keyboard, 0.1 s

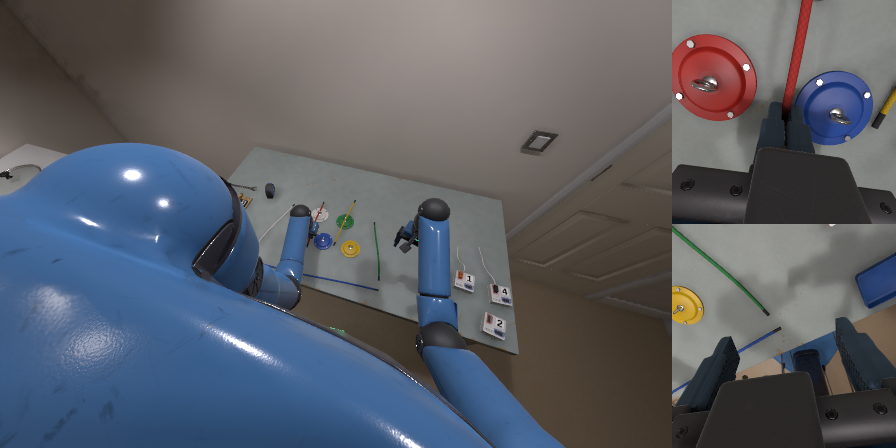R 261 703 358, 0 100 0, 81 0 -58, 94. L -119 892 531, 5 98 19, 97 -1 -23, 7. Camera 938, 0 83 55, 100 0 0

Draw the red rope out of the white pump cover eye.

L> a5 r10 s20 i1 x6
